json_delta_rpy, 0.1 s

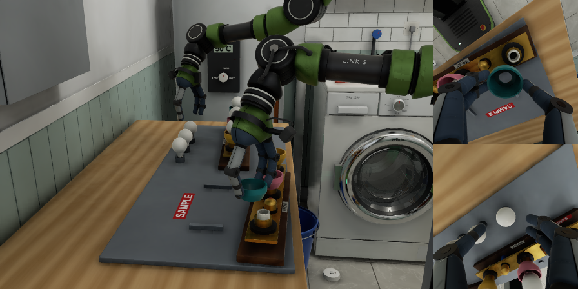R 631 -344 112, 0 0 -100, -47 -89 0, 68, tips 0 -43 145, 12 42 146, -12 42 147. L 407 217 127, 0 -1 -100, 58 81 0, 51, tips 0 34 145, 12 -34 147, -12 -34 147. Base. Camera 373 971 470, 12 -94 -33, -99 -13 -1

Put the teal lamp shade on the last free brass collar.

{"left": {"position": {"x": -5.4, "y": 7.6, "z": -0.6}, "rotation": {"roll": -0.2, "pitch": 0.0, "yaw": 0.1}, "grip": 0.29}}
